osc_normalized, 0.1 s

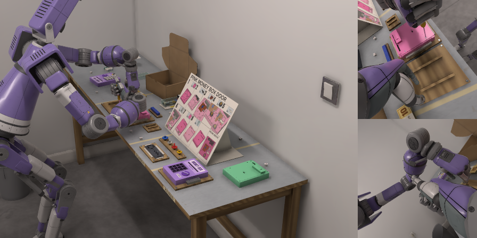R 374 -24 163, -84 54 4, 54 84 8, 0, tips 66 95 80, 23 44 59, 6 42 51, -12 41 47. L 531 81 68, -5 57 -82, -8 82 57, 18, tips 15 -24 124, 15 -70 125, 7 -43 74, -10 -40 66. Base. Camera -324 -2287 1122, 40 81 -44, 90 -44 0

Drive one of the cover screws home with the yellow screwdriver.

[0.014, 0.022, -0.002, 0.005, -0.003, -0.097, 1.00, 0.000, 0.000, 0.000, 0.000, 0.000, 0.000, 0.000, 0.000, 0.000, 0.000, 0.000, 0.000, 0.000, 0.000, 0.000, 0.000, 0.000, 0.000, 0.62, 0.000, 0.000, 0.000, 0.000, 0.000, 0.000, 0.000, 0.000, 0.000, 0.000, 0.000, 0.000, 0.000, 0.000, 0.000]
